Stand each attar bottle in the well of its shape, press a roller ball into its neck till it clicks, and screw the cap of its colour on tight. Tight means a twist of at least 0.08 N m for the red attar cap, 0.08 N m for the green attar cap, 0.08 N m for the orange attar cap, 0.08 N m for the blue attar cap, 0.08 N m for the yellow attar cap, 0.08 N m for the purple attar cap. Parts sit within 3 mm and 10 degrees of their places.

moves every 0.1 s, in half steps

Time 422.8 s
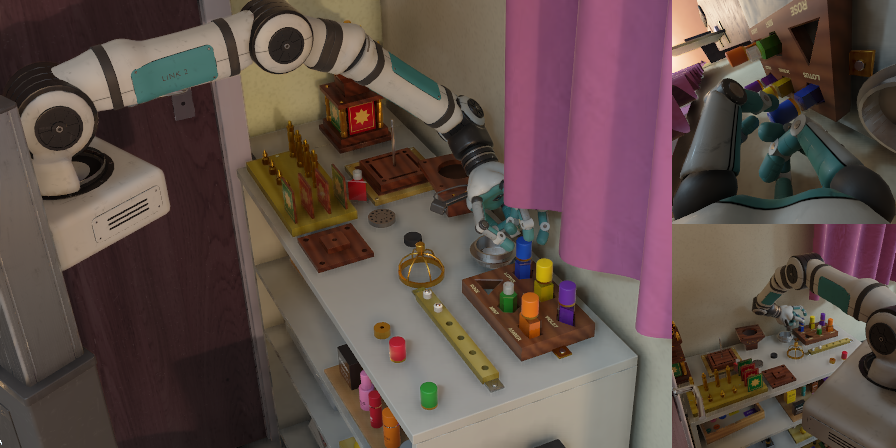C533 R557755616531553421583526550033t500476641i478507587m491486611r480526648l461487646e463661632

Rt500498504r505495497
Rt500499504r504496499
Rt500500503
Rt500499502
hold
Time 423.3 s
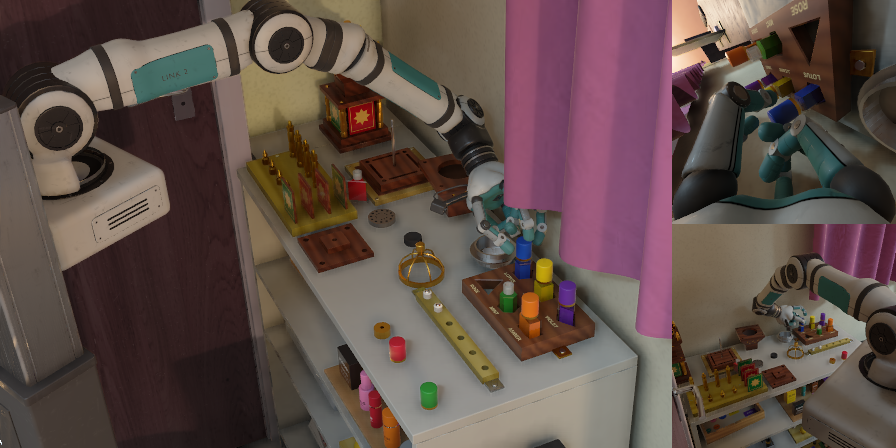C533 R557755616531553421583526550031t500474647i478507587m491486611r484522647l461487646e463661632

hold
R496498499500490500500
R495498496500476500500
R493496496500464500500
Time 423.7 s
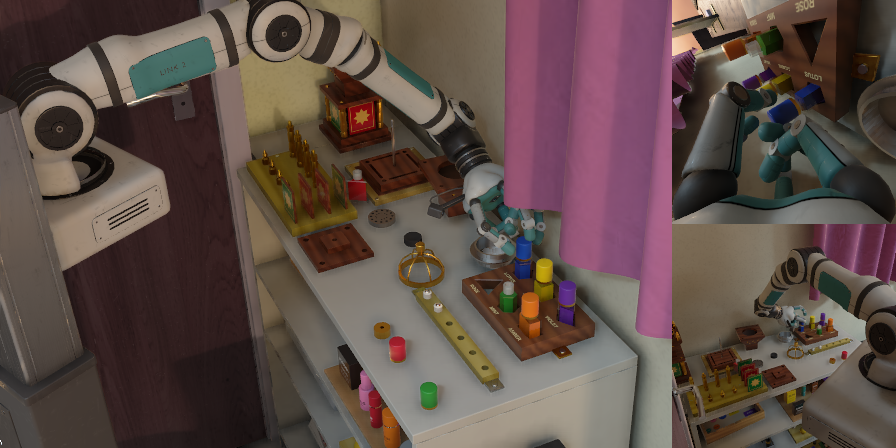C533 R557755616540552425576527559031t500474647i478507587m491486611r484522647l461487646e463656631

R492496493500454500500
R492496493500448500500
R492496491502448501500
R492498491502448501500
